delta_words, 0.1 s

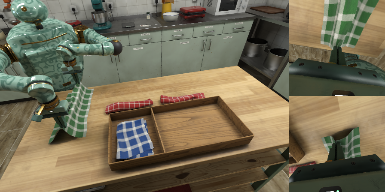R -397 514 447, 1 100 -3, -99 1 -15, 3. L -451 513 799, -2 100 1, -99 -2 -14, 2. Base. Camera 606, -4 63 77, 100 6 0

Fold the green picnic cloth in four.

R right 7 up 19 away 1 tipnear 1 close 3 L right 7 up 20 away 1 tipaway 0 close 2 B500500500
